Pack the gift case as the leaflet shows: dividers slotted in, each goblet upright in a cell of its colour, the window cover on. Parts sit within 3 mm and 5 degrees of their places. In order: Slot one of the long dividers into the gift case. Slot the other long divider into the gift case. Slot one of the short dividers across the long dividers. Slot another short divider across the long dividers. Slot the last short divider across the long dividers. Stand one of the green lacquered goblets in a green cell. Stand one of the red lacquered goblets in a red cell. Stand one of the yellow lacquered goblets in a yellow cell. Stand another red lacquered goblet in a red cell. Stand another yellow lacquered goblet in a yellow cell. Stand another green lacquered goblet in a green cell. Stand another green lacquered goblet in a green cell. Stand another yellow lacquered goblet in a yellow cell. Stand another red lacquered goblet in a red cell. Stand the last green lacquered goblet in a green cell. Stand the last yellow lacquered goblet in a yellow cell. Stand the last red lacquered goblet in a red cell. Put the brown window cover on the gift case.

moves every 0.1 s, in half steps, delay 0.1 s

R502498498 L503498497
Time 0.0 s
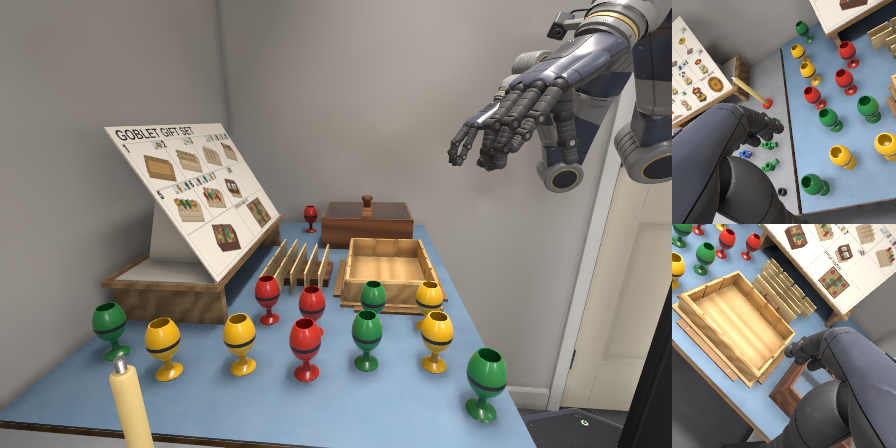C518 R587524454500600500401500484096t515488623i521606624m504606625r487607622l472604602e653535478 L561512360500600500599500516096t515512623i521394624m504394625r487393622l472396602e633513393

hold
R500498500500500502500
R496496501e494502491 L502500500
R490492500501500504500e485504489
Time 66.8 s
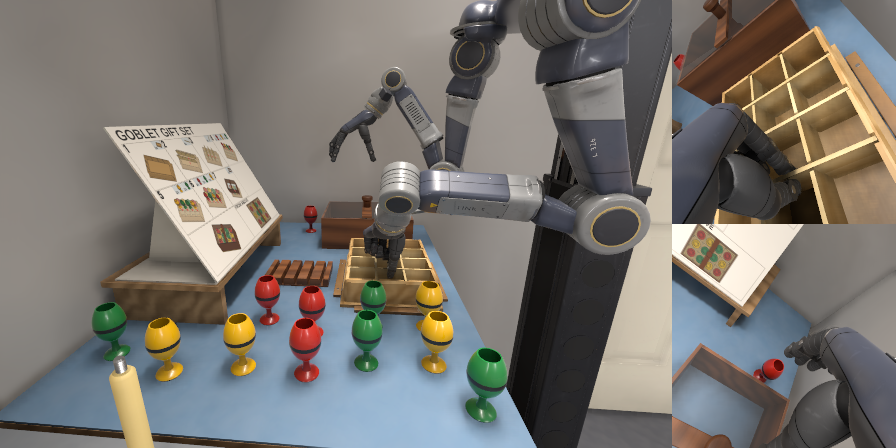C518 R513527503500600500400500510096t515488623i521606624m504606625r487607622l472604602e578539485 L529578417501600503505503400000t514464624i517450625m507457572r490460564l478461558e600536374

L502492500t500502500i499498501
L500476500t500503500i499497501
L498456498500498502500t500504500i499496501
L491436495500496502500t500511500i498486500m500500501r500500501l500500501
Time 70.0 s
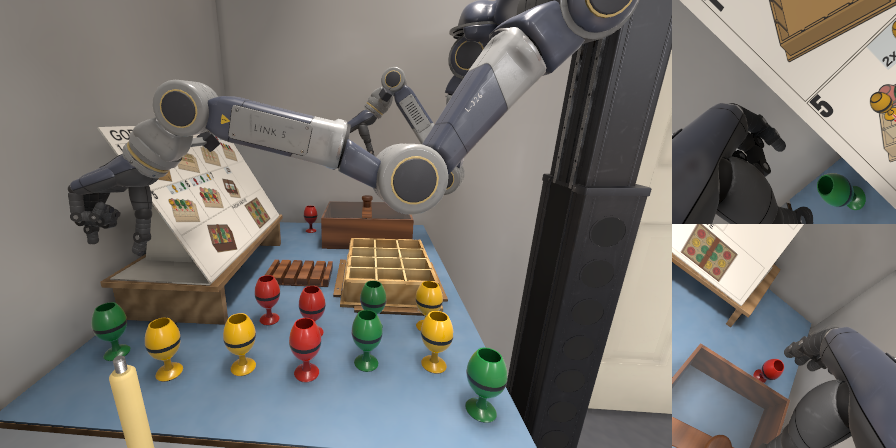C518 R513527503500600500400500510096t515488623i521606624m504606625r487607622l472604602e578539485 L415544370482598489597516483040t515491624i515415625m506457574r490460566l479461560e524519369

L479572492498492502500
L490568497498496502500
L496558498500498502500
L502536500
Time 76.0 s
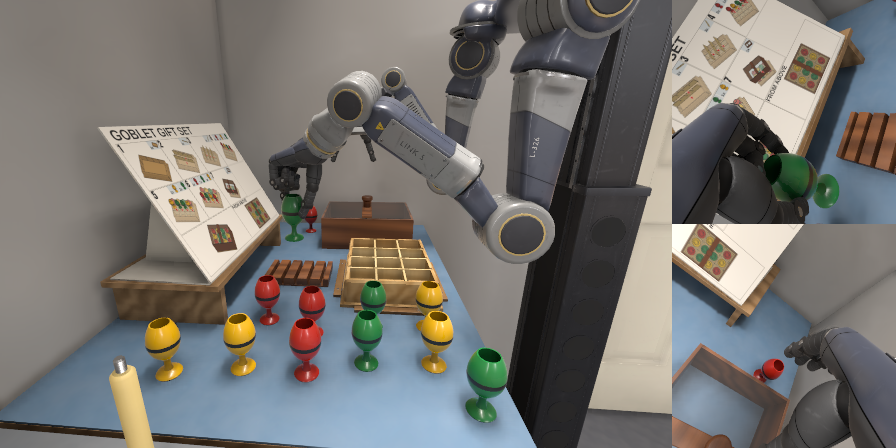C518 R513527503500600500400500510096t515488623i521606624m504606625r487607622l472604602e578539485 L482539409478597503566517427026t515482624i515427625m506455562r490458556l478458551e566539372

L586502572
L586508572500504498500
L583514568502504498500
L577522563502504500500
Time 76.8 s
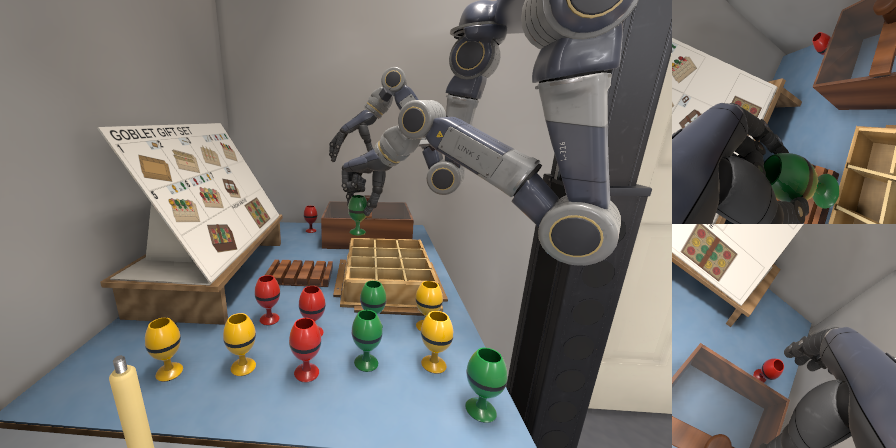C518 R513527503500600500400500510096t515488623i521606624m504606625r487607622l472604602e578539485 L514548437479598504563517424026t515482624i515427625m506455562r490458556l478458551e589539369

L517552510
L508532503
L502510500
hold
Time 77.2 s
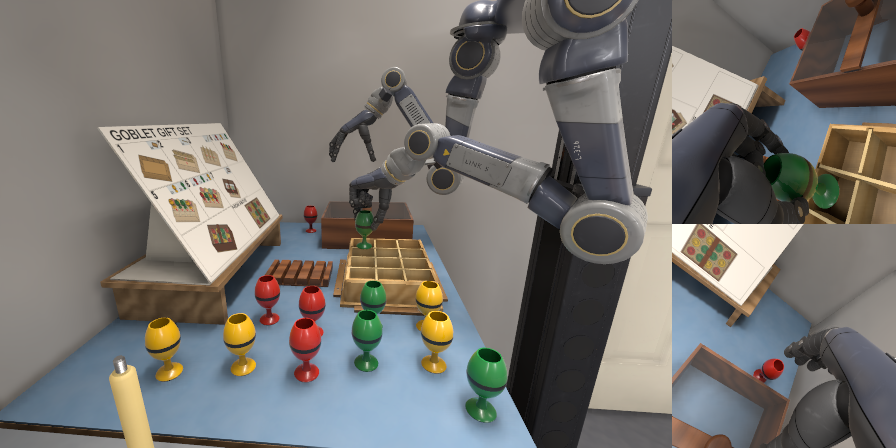C518 R513527503500600500400500510096t515488623i521606624m504606625r487607622l472604602e578539485 L517557440479598504562517424026t515482624i515427625m506455562r490458556l478458551e596537367

hold
hold
hold
L500522500t501490499i501510499r500499500
L500546500498500498500t501492499i501508499
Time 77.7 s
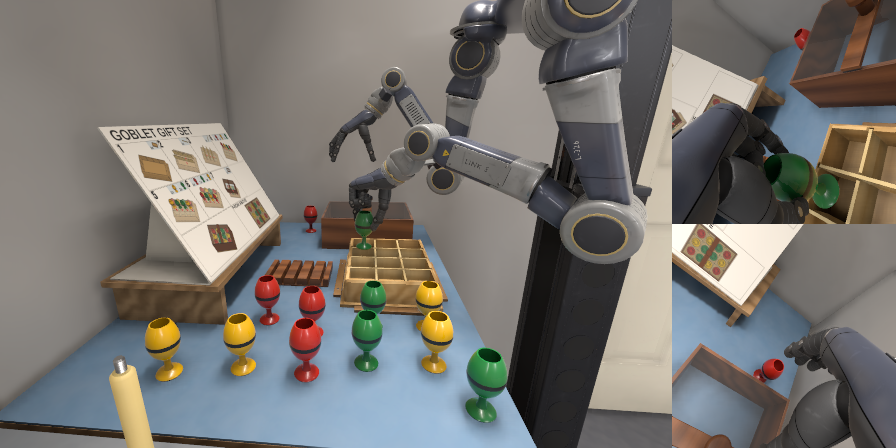C518 R513527503500600500400500510096t515488623i521606624m504606625r487607622l472604602e578539485 L517557440478598504562517424026t515482624i515427625m506455562r490458556l478458551e596537367

L500558498t501493499i501507499m500500501
L500558498r500500501
L502546500t500494500i500506499m500501502l500501501
L504530500i500505499m500501502r500501502
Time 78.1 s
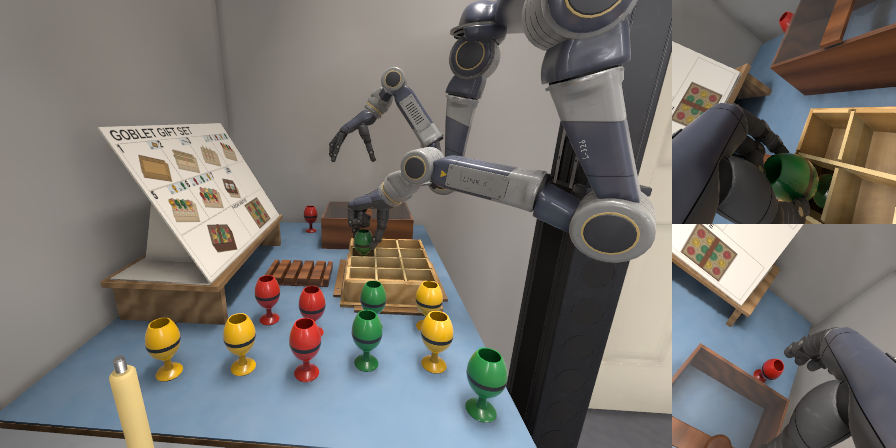C518 R513528503500600500400500510096t515488623i521606624m504606625r487607622l472604602e578539485 L516570440480598503562515423027t515483624i516427626m506455563r490457557l478458551e599536366

L502514498m500501503l501501502
Lt500494499r500501502
hold
Lt500495499m500500501l500500501
Lt500496500i500504500
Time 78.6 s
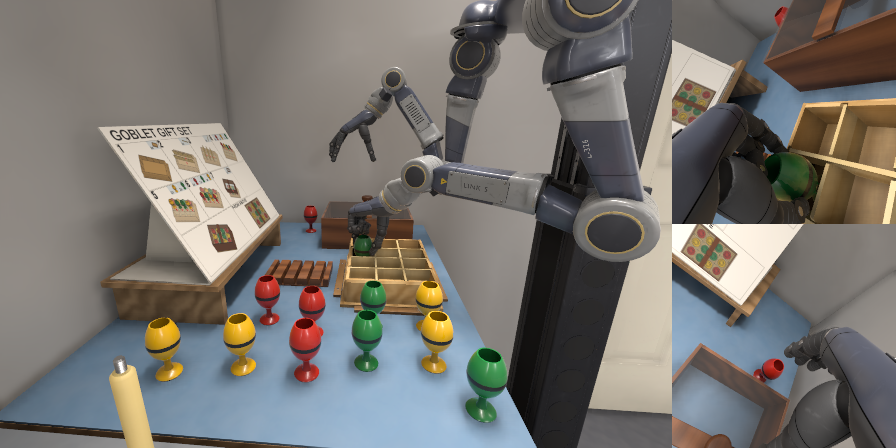C518 R513528503500600500400500510096t515488623i521606624m504606625r487607622l472604602e578539485 L516572440479598503562516423026t515483624i515426626m506456567r490459559l479460554e600536366

Lt500499500i500501500
L502498500t500501500i500499500m500500499l500500499
Lt500502500i500498500
L502492500t500503500i500497500
L502474498t500504500i500496500
L502452498t500507500i500491500m500500504r500500502l501501502
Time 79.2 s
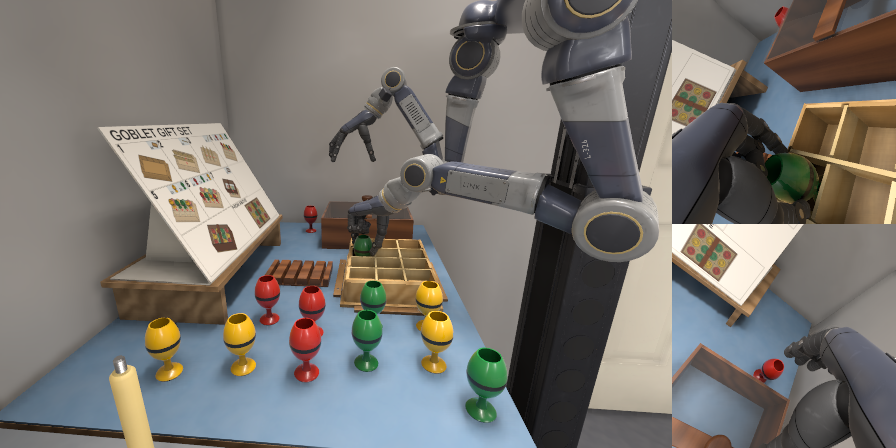C518 R513528503500600500400500510096t515488623i521606624m504606625r487607622l472604602e578539485 L516571440480598503562515423031t515485625i515423626m506456566r490459559l478460553e599536366

L499436494i500493500m500500506l501501504
L495430486500498500500t500503500m500500506
L484448463498492498500m500500504r500500502l500500503
L474472438496488496500
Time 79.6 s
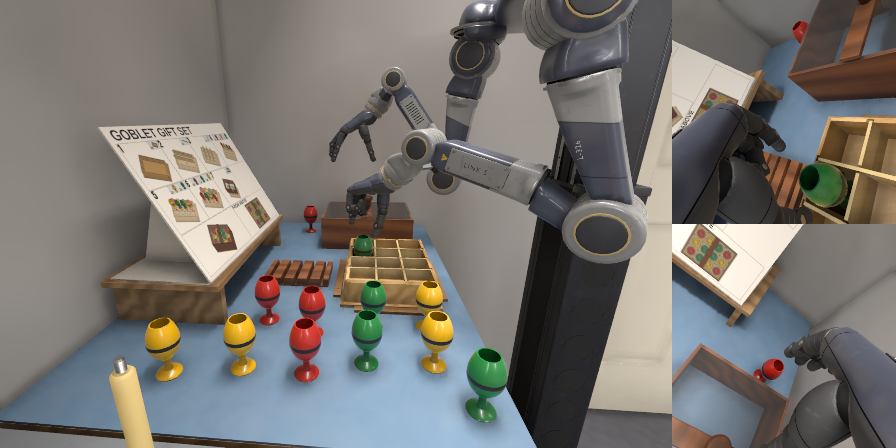C518 R513527503500600500400500510096t515488623i521606624m504606625r487607622l472604602e578539485 L515558437479598503563516424040t515491625i515415626m506456572r490459562l479461557e596537367

L464488417495484494500r499500502l500500502
L458496406495482494500r499500502
L454498400495482494500r500500502
L454496398495482494500
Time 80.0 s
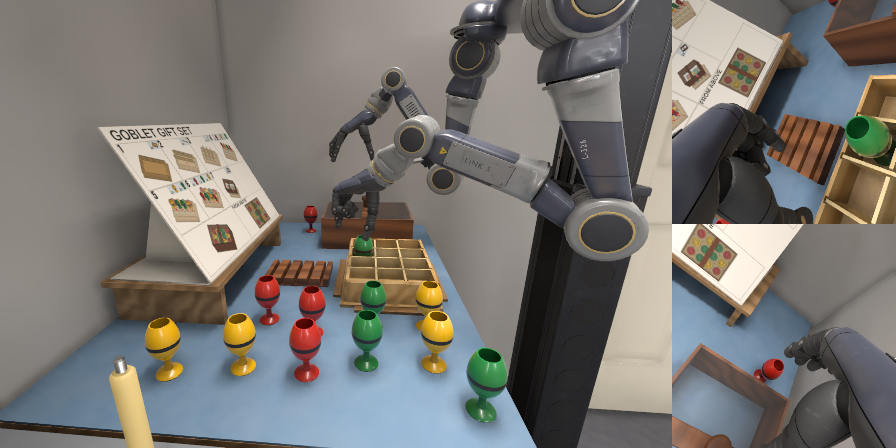C518 R513527503500600500400500510096t515488623i521606624m504606625r487607622l472604602e578539485 L507556419483599497573511432040t515491625i515415626m506456574r490459564l479461559e597537369

L454496400495480494500r500501501
L454498400493480495500r500501501
L454498400493480493500m500500501
L456498404495482494500
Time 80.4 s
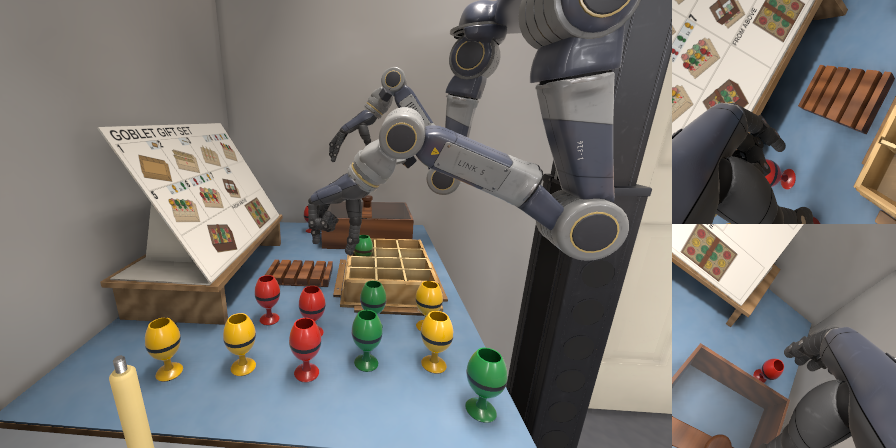C518 R513528503500600500400500510096t515488623i521606624m504606625r487607622l472604602e578539485 L497555397489599492582505443040t515491625i515415626m506456574r490460566l479461559e592538373

L464508419496486496500
L474520440496488496500
L486534465
L497544486498496500500
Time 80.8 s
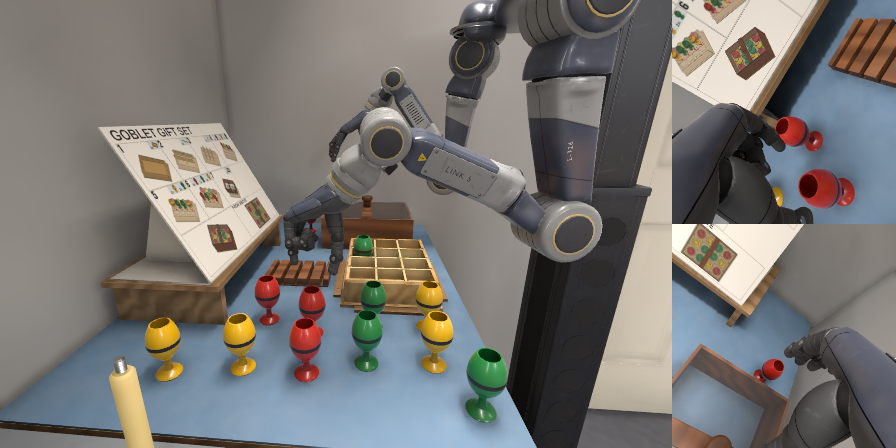C518 R513527503500600500400500510096t515488623i521606624m504606625r487607622l472604602e578539485 L489558381493599488588500452040t515491625i515415626m506456575r490460566l479461559e584540375

L502532498
hold
L502500500
hold
L502502500t500497500i500503500
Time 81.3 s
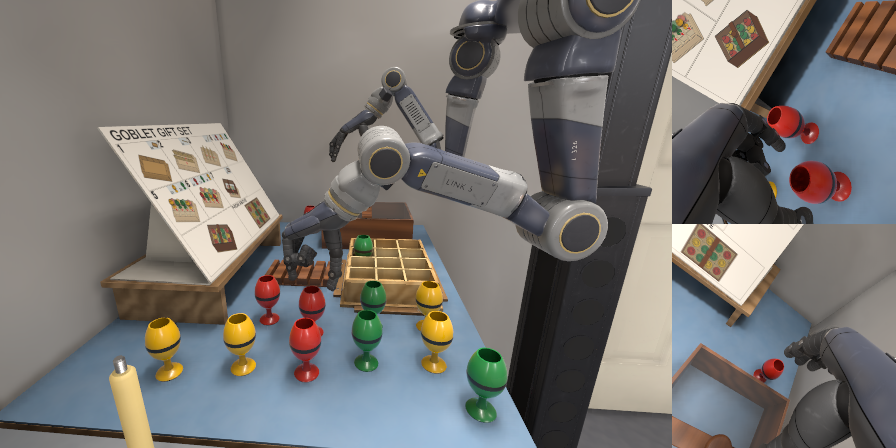C518 R513527503500600500400500510096t515488623i521606624m504606625r487607622l472604602e578539485 L489563380493599488588500453040t515491625i515415626m506456575r490460566l479461559e586539375

L502520500t500496500i500504500
L502540500t500496500
L502548498500502500500t500496500i500504500
L502542498t500497500i500505500
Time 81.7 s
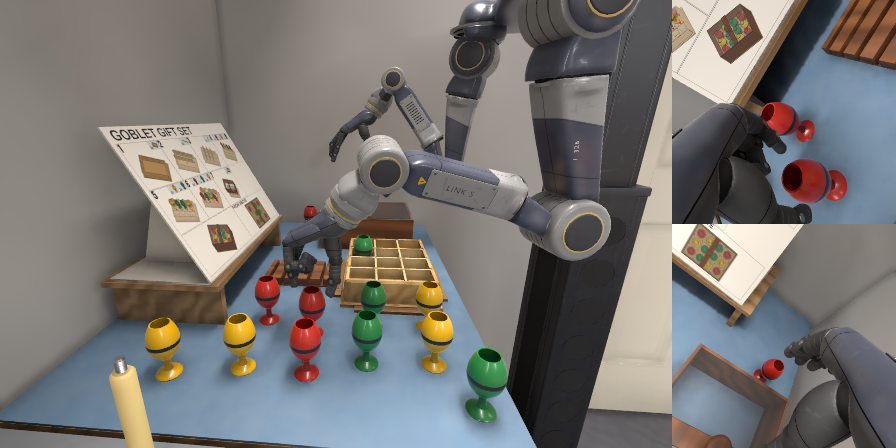C518 R513527503500600500400500510096t515488623i521606624m504606625r487607622l472604602e578539485 L489568380493599488588500453035t515488625i515419626m506456575r490460566l479461559e587539375

L502524500t500497500i500505500
Lt500496500i500506500
Lt500496500i500506500
Lt501500500i500503500
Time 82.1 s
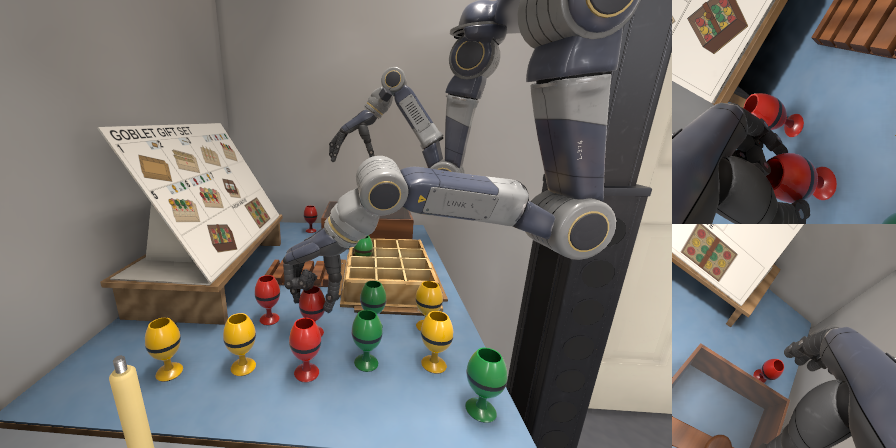C518 R513527503500600500400500510096t515488623i521606624m504606625r487607622l472604602e578539485 L489574380493599488588500452029t515484625i515424626m506456575r490460566l479461559e589539375

Lt501495499i501506499m500500499r500500499
L502496500t500490499i501510498m500500497r500500497l500500498
L504474502t500488498i501512497l501500497
L507450505500502500500t500488498m500500497r500500497
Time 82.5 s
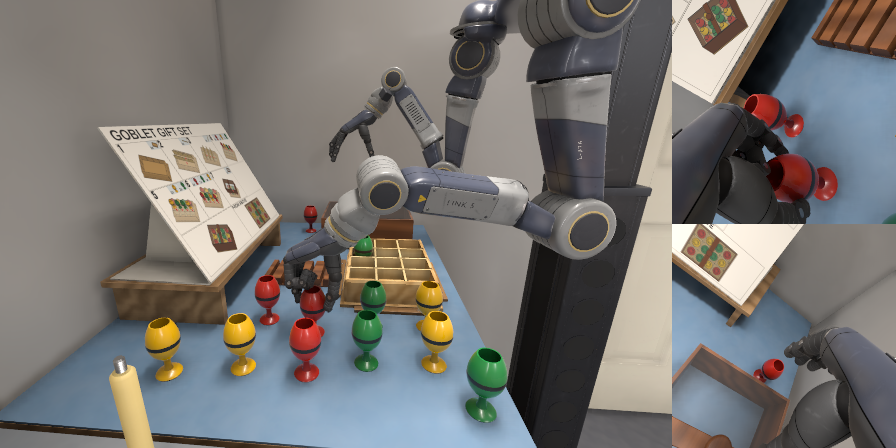C518 R513527503500600500400500510096t515488623i521606624m504606625r487607622l472604602e578539485 L489574380493599488588500452027t515484624i515427626m506456573r490460565l479461559e589539375

L516436517500506500500t501486498i502512498m500500497r500500497l501499497
L525434528500510500500m500500497r500500497
L534438539500514500500m500500497r500500497l500500498
L541446548500518500500t500487498m500500497r500499497l500500498
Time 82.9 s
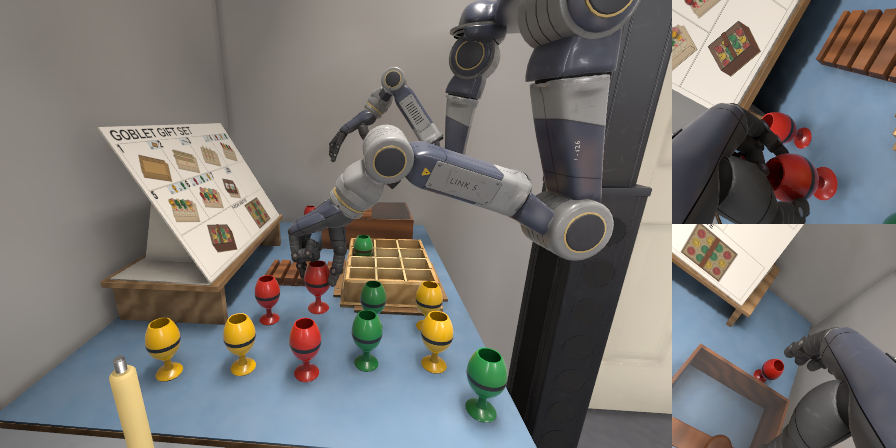C518 R513527503500600500400500510096t515488623i521606624m504606625r487607622l472604602e578539485 L492561384492599488586500448026t515483624i515427626m507456569r490460561l479460555e588539375

L550456559500522498500
L557462567500524498500m500500497r500499498l500499498
L557472569502526500500
L555484567502526500500
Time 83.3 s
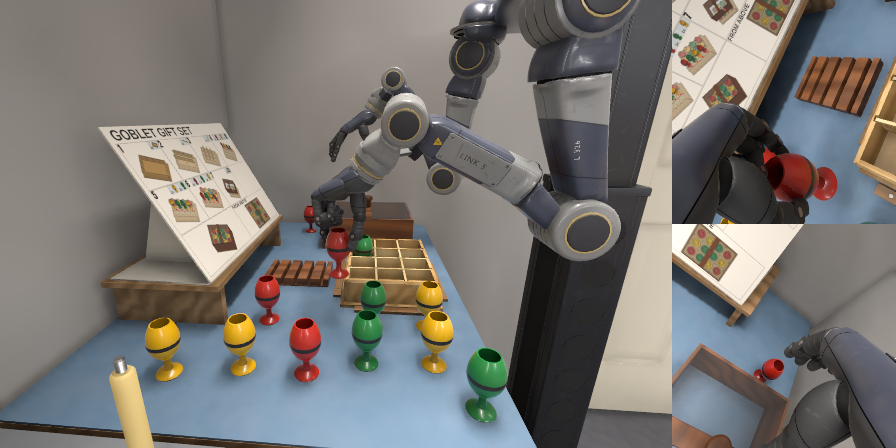C518 R513527503500600500400500510096t515488623i521606624m504606625r487607622l472604602e578539485 L502551396491599489577500436026t515483624i516427626m507456566r490459558l479460553e590539374

L548502557500522500500t502488498i501513497m500499498r499499499l500499499
L539520544500516500500e532492497
L525534528502510500500
L513540513502506500500
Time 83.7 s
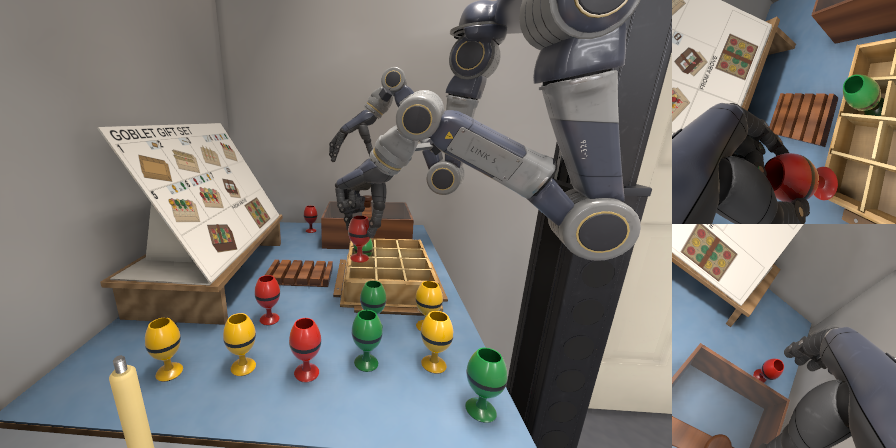C518 R513527503500600500400500510096t515488623i521606624m504606625r487607622l472604602e578539485 L512551409489599490565500424027t515483624i515427625m507455563r490458556l478458551e596537372

L506526503
L502508500500500500500
hold
hold
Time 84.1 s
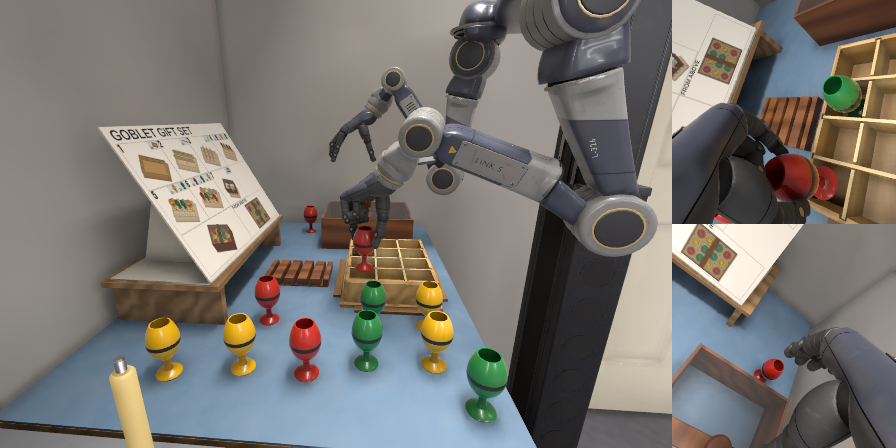C518 R513527503500600500400500510096t515488623i521606624m504606625r487607622l472604602e578539485 L514557411489599491563500422027t516483624i515427625m507455563r490458556l478458551e600536372

L498522500498500500500t500488498i501511498r500499499
L496544500t500490499i501509499
L498558500t500492499i501508499r500499500
L502558500i501508499m500500501l500500501
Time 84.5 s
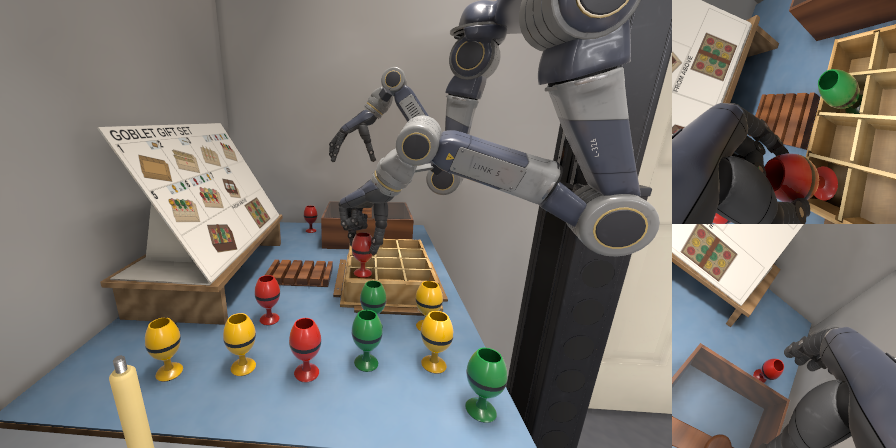C518 R513528503500600500400500510096t515488623i521606624m504606625r487607622l472604602e578539485 L513562411489599490563499423027t516483624i515427625m507455563r490457556l478458551e601536371

L504546500t499493499i500507499r500500501
L502530498t499494499m500500502r500501502l501501502
L502514498m500500502
Li501506499m500501502r500501502
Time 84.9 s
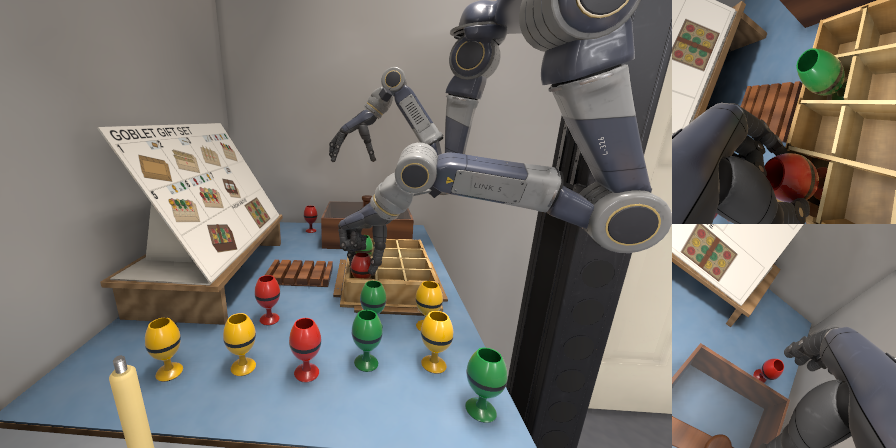C518 R513527503500600500400500510096t515488623i521606624m504606625r487607622l472604602e578539485 L513572411489599490563499422027t515483624i515427626m507455564r490458557l478459552e604535371

Lt501494500m500501502l500500501
hold
Lt501496500i501504500
L502500500t500498500i500501500
L502498500t500501500i500499500m500500499l500500499
Lt500502500i500498500
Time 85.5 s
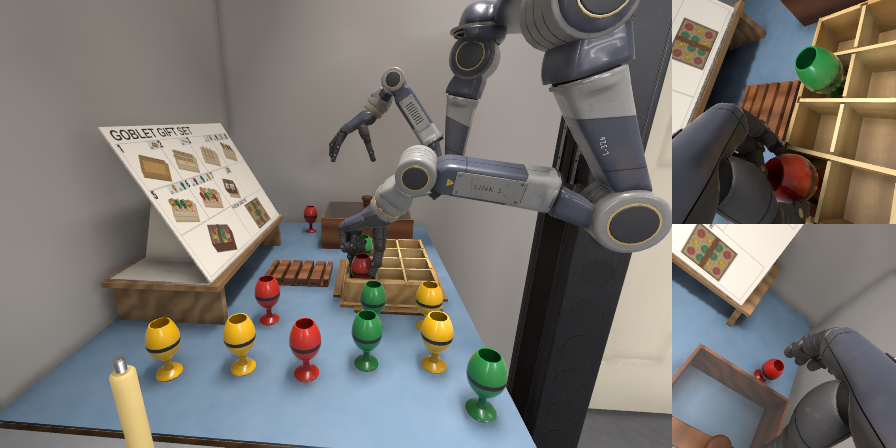C518 R513528503500600500400500510096t515488623i521606624m504606625r487607622l472604602e578539485 L513572411489599490563499423028t515484624i515426626m507456567r490459559l478459554e605535371

L502492500t500503500i500497500
L502476500t500504500i500496500
L500456498t500506500i500491500m500500504r500500502l500500502
L498440496t500504500m500500506r500501505l500500503
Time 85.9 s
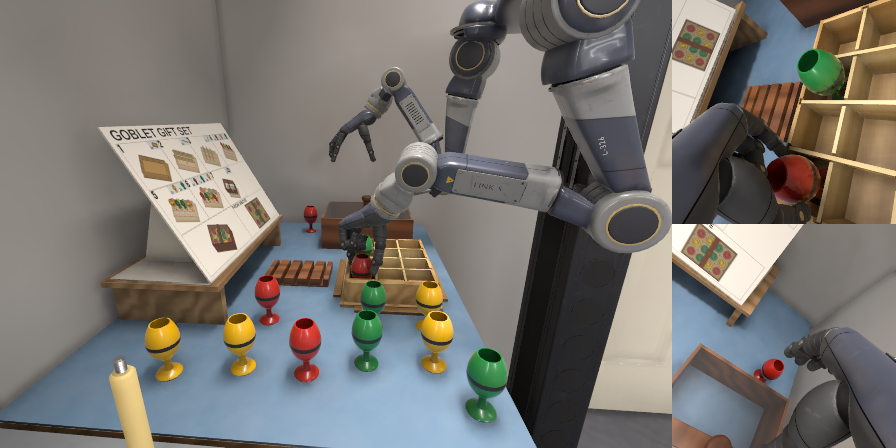C518 R513527503500600500400500510096t515488623i521606624m504606625r487607622l472604602e578539486 L513570411489599490563499423033t514487624i515423626m507456566r490459559l478459553e604535371

L493432493500496500500m500500506l501501505
L476446482500490500500t501500500m500500504r500501503
L455470468500482500500r500500502l501501503
L435486454500474500500r500500502
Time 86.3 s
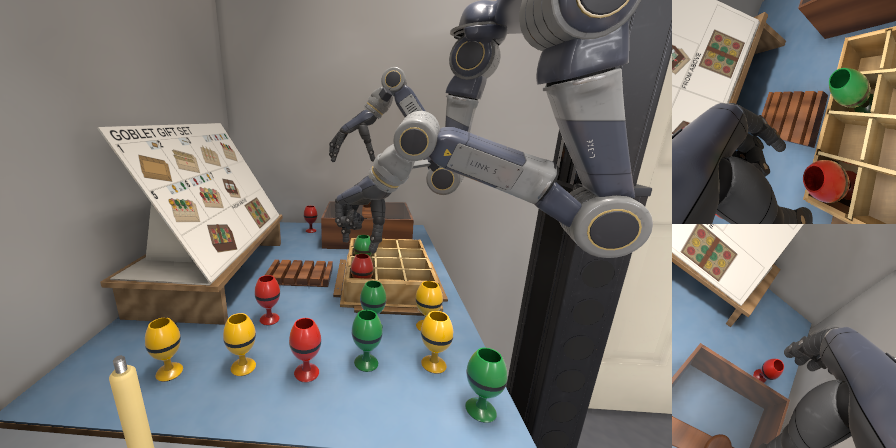C518 R513527503500600500400500510096t515488623i521606624m504606625r487607622l472604602e578539485 L510557409489599490566500425040t515491624i515416626m507457573r490460564l478460558e597537372

L422494444500468500500m500500501
L418498440500466500500
L415498438500466500500
L415496438500468502500
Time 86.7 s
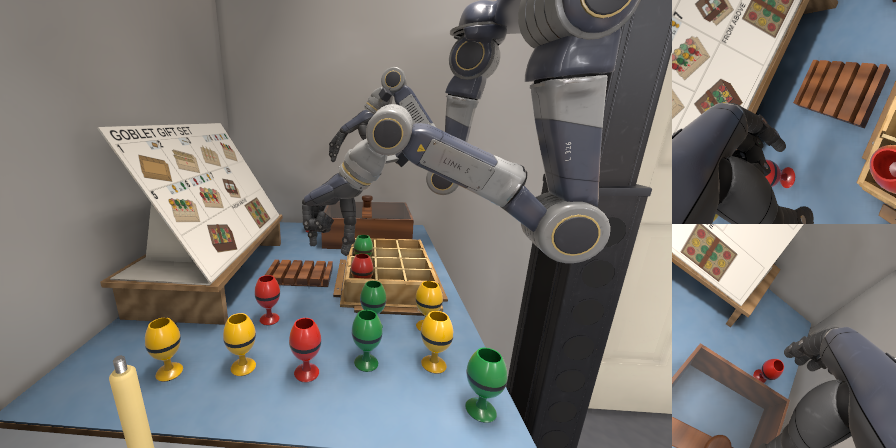C518 R513527503500600500400500510096t515488623i521606624m504606625r487607622l472604602e578539485 L494556398492599488581499441040t515491624i515415626m507457574r490460566l479461559e584540374

L416496440500466502500
L418498440500466502500
L418498440500466502500
L416496440500466502500
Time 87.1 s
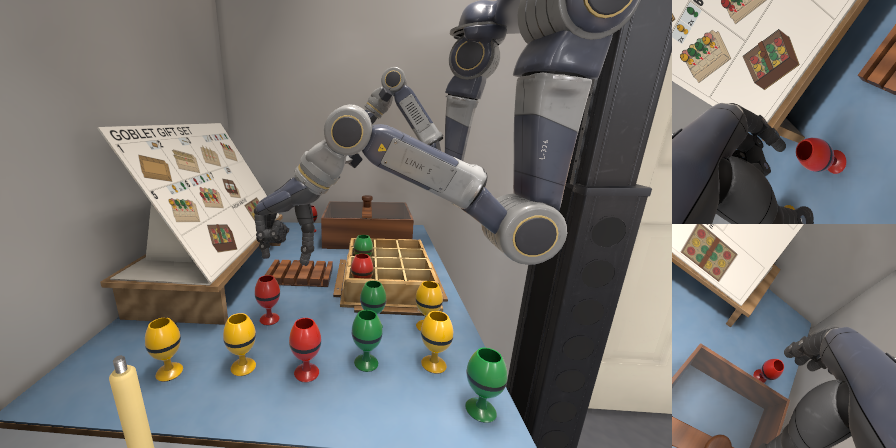C518 R513527503500600500400500510096t515488623i521606624m504606625r487607622l472604602e578539485 L475555384495599487593500464040t515491624i515415626m507457574r490460566l479461559e569540373

L416496440500466502500
L416496440498468500500
L416496440498468500500
L418496442500466502500
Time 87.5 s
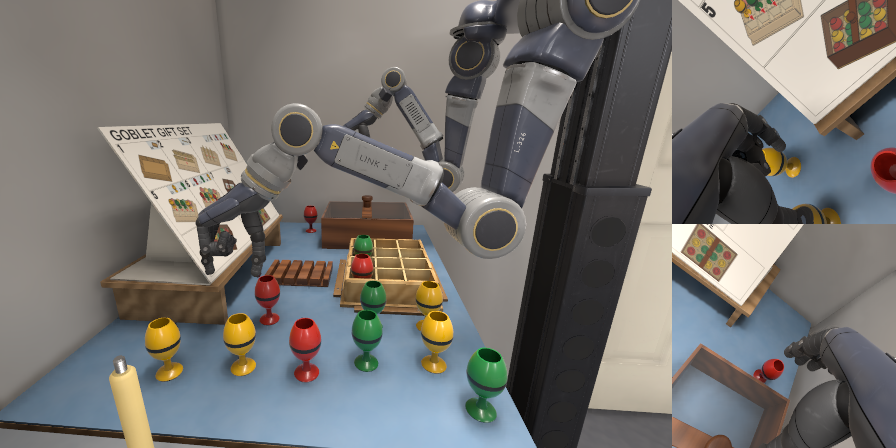C518 R513527503500600500400500510096t515488623i521606624m504606625r487607622l472604602e578539485 L456555371499599486599499488040t515491624i515415626m507457574r490460566l479461559e552536372

L422500444500468502500
L437508454500474502500
L455520468500482502500
L476536482498490502500
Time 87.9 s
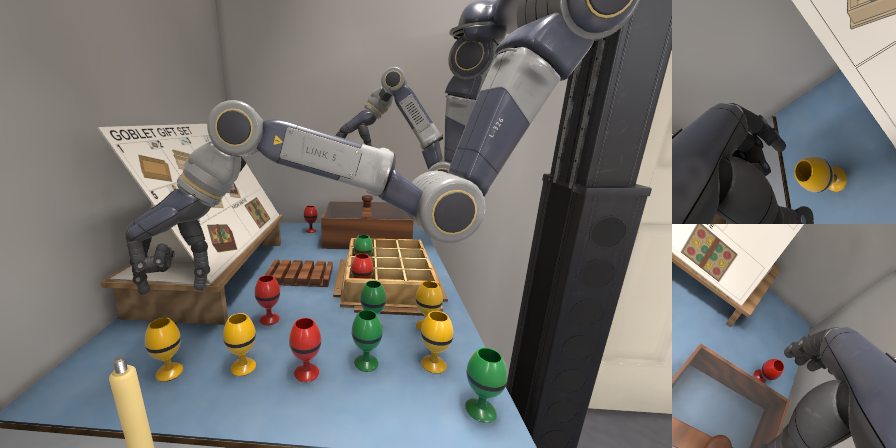C518 R513527503500600500400500510096t515488623i521606624m504606625r487607622l472604602e578539485 L439556359502599487599499511040t515491624i515415626m507457574r490460566l479461559e538529370

L493544493498496502500
L502530500
hold
hold
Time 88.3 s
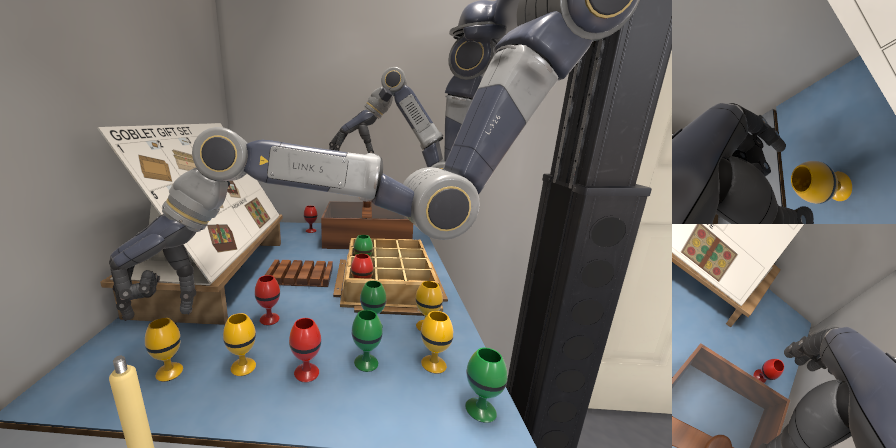C518 R513527503500600500400500510096t515488623i521606624m504606625r487607622l472604602e578539485 L436563357502599486599500516040t515491624i515415626m507457574r490460566l479461559e537529370

hold
L502522500t500496500i500503500
L502542500i500504500
L502548500t500496500i500504500
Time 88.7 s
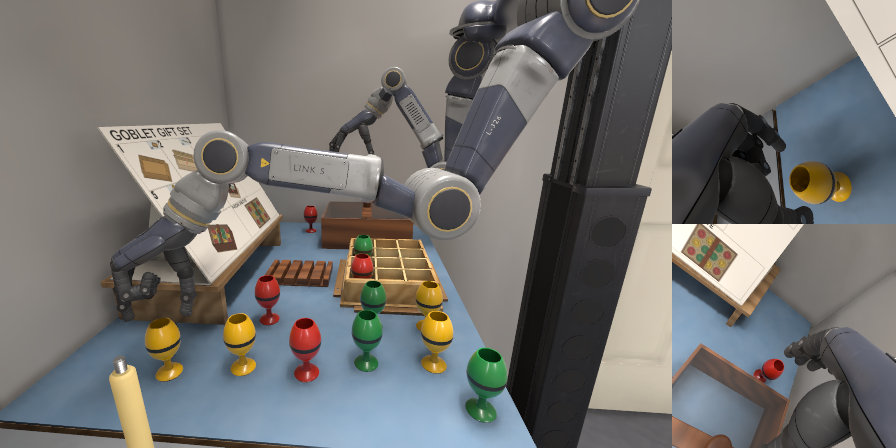C518 R513527503500600500400500510096t515488623i521606624m504606625r487607622l472604602e578539485 L436565357502599486599500516039t515490625i515416626m507457574r490460566l479461559e537529370

L502542500t500496500i500504500
L502526502i500505500
Lt500497500i500505500
Lt500496500i500506500
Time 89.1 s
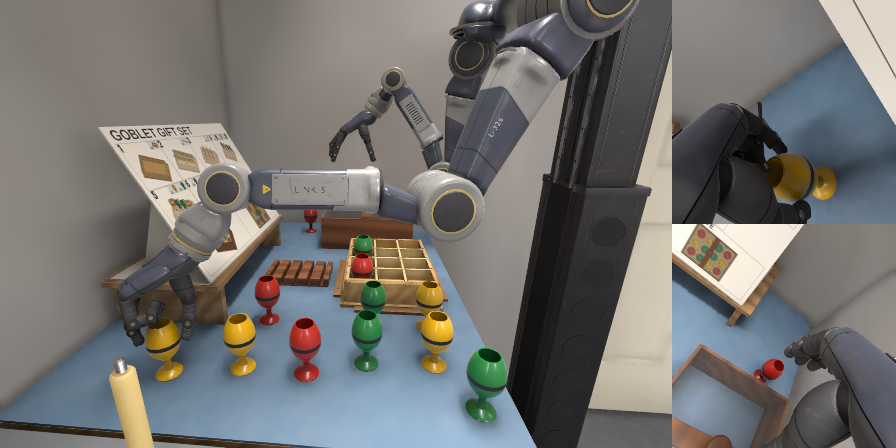C518 R513527503500600500400500510096t515488623i521606624m504606625r487607622l472604602e578539485 L436574357502599486599500516031t515485625i515422626m507457574r490460566l479461559e538530370

Lt500496500i500506500
Lt500499500i500502500
L504494500t500495499i501506499m500500499r500500499
L506474501t500490499i501510498m500500497r500500497l500500497
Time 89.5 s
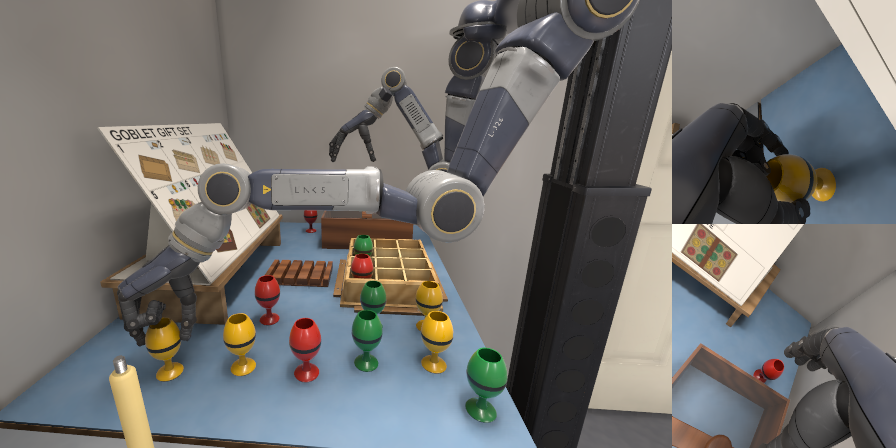C518 R513527503500600500400500510096t515488623i521606624m504606625r487607622l472604602e578539485 L436574357502599486599500516028t515484625i515425626m507457574r490460566l479461559e538530370

L509452505500502500500t500488498i501512497
L517440512500506500500t501488498i501511498m500500497r500500497l501500497
L526438521500510500500t501486498i501512498m500500497r500500497l501499498
L537444530500512500500m500500497l501499498
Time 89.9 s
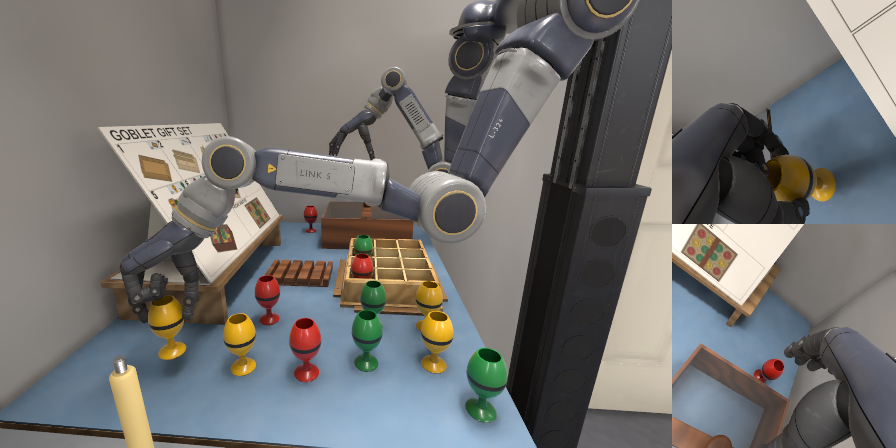C518 R513527503500600500400500510096t515488623i521606624m504606625r487607622l472604602e578539485 L438564359501599486599500513026t515483624i515427625m507457570r490460562l479461556e539530371

L546450538500516500500t501487498m500500497r500500497l500500498
L557456547500522498500m500500497l500500498
L568460555500526498500m500500497r500499497l500500498
L575468563500528500500
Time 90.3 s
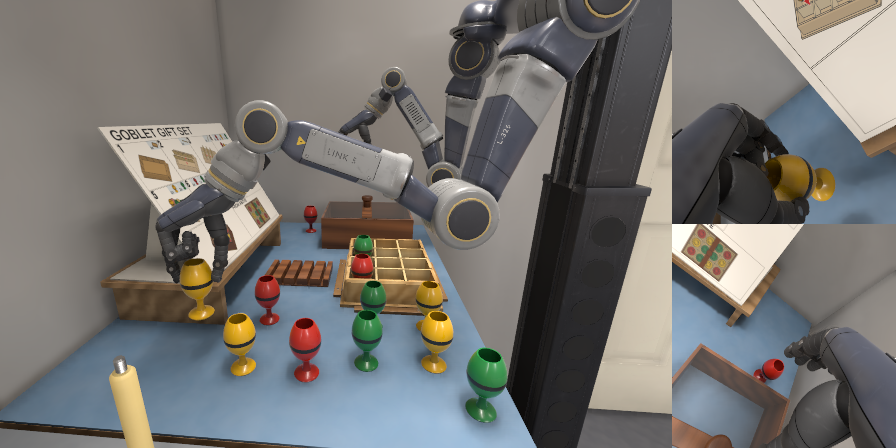C518 R513527503500600500400500510096t515488623i521606624m504606625r487607622l472604602e578539485 L449553368499599486600500499026t515482624i515427626m507456566r490460559l479460553e545533372

L579476566500528500500m500499497r500499498l500499498
L581482568500530498500
L581486568500530498500
L579488568500530498500m500499499r499499499l500499500
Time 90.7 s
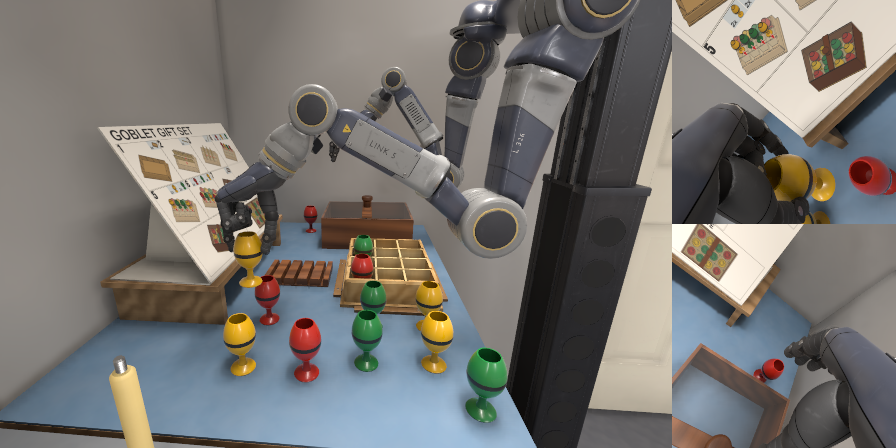C518 R513527503500600500400500510096t515488623i521606624m504606625r487607622l472604602e578539485 L465548383496599486597501477026t515482624i515427626m507455563r490459557l478459551e556537373

L579488566502530498500
L581488566502530500500
L581490566500530500500
L581490568500530498500
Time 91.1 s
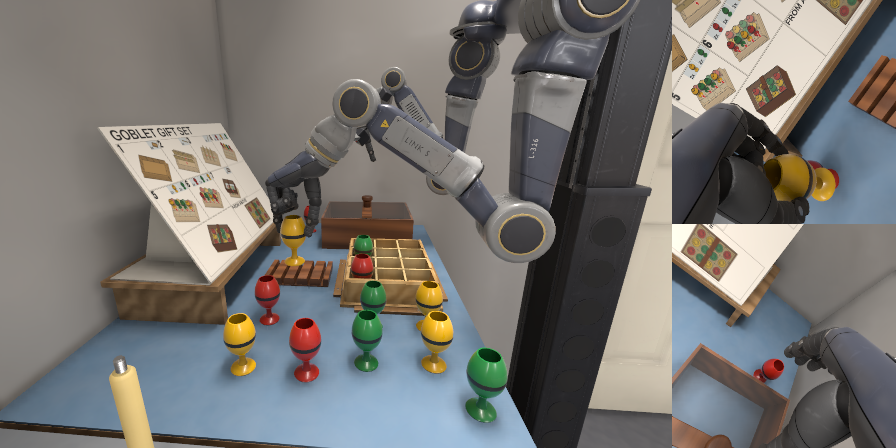C518 R513528503500600500400500510096t515488623i521606624m504606625r487607622l472604602e578539485 L483546397493599487590501456027t515482624i515427626m507455562r490458556l478458551e567540374

L581492566500530498500
L579496566500530500500
L577502565502530500500
L572510559502528498500
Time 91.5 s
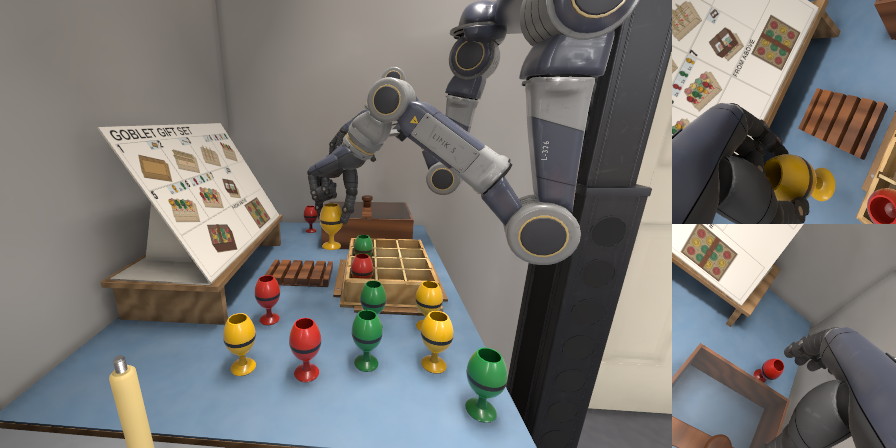C518 R513528503500600500400500510096t515488623i521606624m504606625r487607622l472604602e578539485 L500545412490599489577500437027t515482624i515427626m507455562r490458556l478458551e577540373

L564520552500524498500
L553530543500518500500
L539538532502514500500
L526542519500510500500
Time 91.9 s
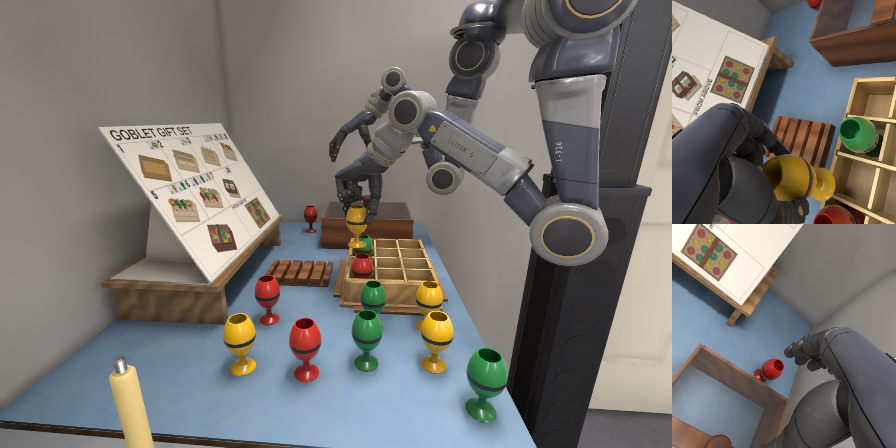C518 R513528503500600500400500510096t515488623i521606624m504606625r487607622l472604602e578539485 L512550423489599490566500425027t515482624i515427626m507455562r490458556l478458551e586539370

L515542509
L508526503502502500500
hold
hold
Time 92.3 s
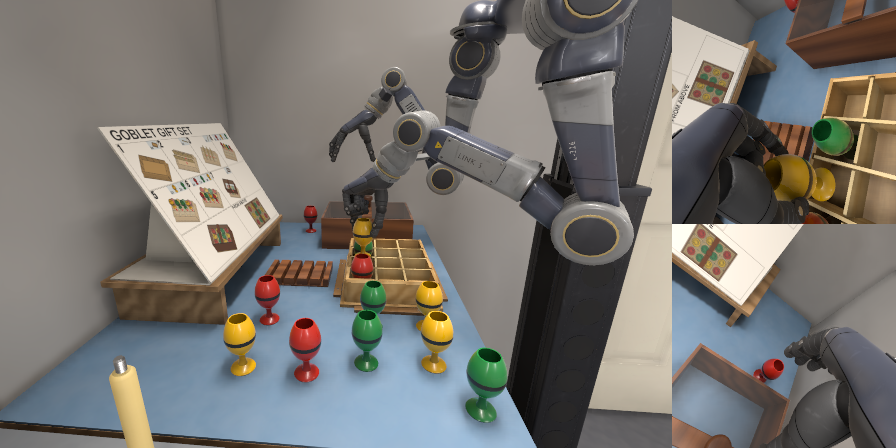C518 R513527503500600500400500510096t515488623i521606624m504606625r487607622l472604602e578539485 L515557425489599491563500423027t515482624i515427626m507455562r490458556l478458551e592538368

hold
hold
L500522500t500489498i502512498r500499499
L502546502498500500500t500491498i501510498
L502558500t500492499i501509499r500499500
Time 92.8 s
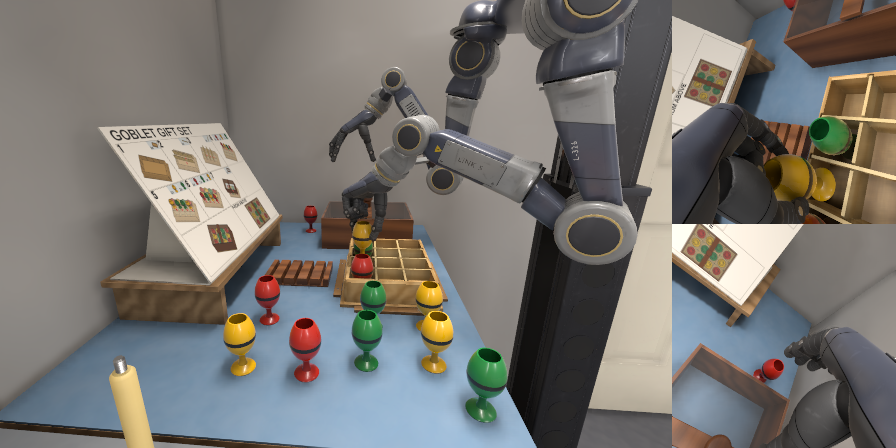C518 R513528503500600500400500510096t515488623i521606624m504606625r487607622l472604602e578539485 L515560425489599491563500423027t515482624i515427626m507455562r490458556l478458551e593538368

L502558500t500493499i501508499m500501501r500500501
L502546498i501507499m500501502l501501501
L504530498t500494500m500501503r500501502
L502514500i500506499l501501502
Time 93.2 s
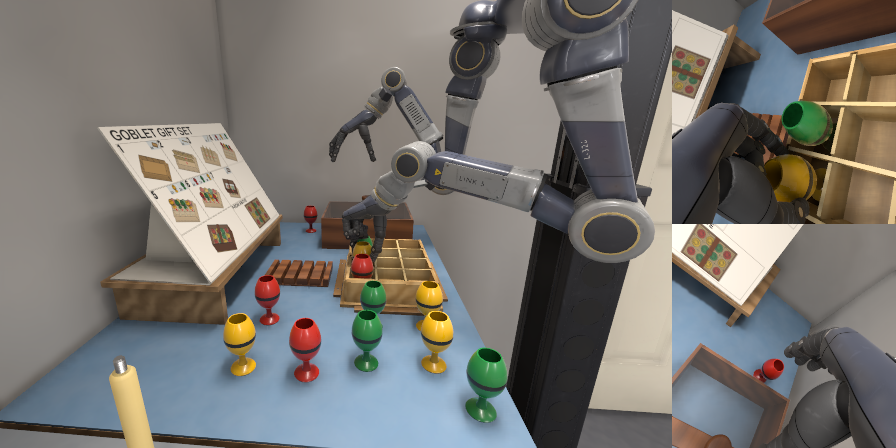C518 R513527503500600500400500510096t515488623i521606624m504606625r487607622l472604602e578539485 L515571425489599490563500423027t515483624i515427626m507456564r490458557l478459552e598537367

Lm500500502r500500502
hold
Lt501494499i501505499m500500501r500500501l500500501
Lt501495499i501503499
Lt500498500i500501500
L502498498t500501500i500499500m500500499r500500499l500500499
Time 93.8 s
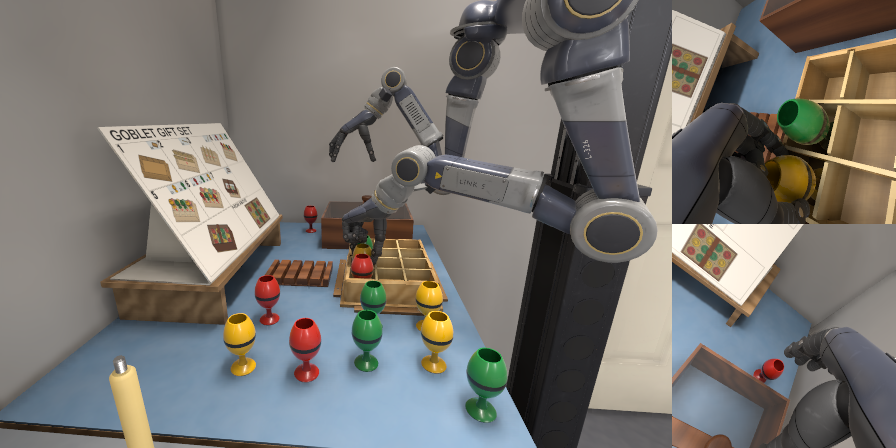C518 R513528503500600500400500510096t515488623i521606624m504606625r487607622l472604602e578539485 L515572426489599491563500423027t515484624i515427625m507456567r490458560l478459554e598537367

L502496500t500502500i500498500
L502492500t500504500i500497500
L502476500t500505500i500496500
L502456498t500507500i500490500m500501504r500501503l501501502
